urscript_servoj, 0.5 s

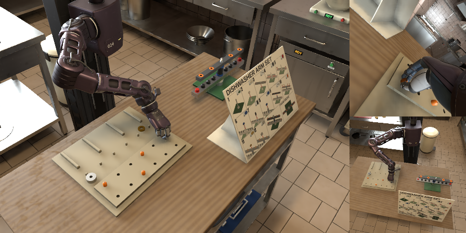R joints 101 55 -125 110 42 -55 91, 533 -243 35, 4 -1 -100, 97 -23 4, 7, tips 13 28 105, 21 48 106, 5 48 105, -9 34 55, -18 33 49. Torso joints 675. Base. Camera 987 -953 913, -36 64 -68, 86 51 1
servoj([1.7602, 0.9568, -2.1784, 1.9131, 0.7369, -0.9648, 1.5811])
rq_move(233)
set_thumb([0.013, 0.028, 0.105])
set_index([0.021, 0.048, 0.106])
set_middle([0.005, 0.048, 0.105])
set_ring([-0.009, 0.034, 0.055])
set_little([-0.018, 0.033, 0.049])
set_torso([0.675])
set_base([0.000, 0.000, 0.0000])

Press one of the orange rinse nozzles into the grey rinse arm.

servoj([1.8103, 0.9658, -2.1613, 1.9446, 0.7940, -1.0039, 1.5459])
rq_move(255)
set_thumb([0.014, 0.046, 0.099])
set_index([0.019, 0.039, 0.103])
set_middle([0.005, 0.041, 0.102])
set_ring([-0.008, 0.034, 0.051])
set_little([-0.017, 0.033, 0.045])
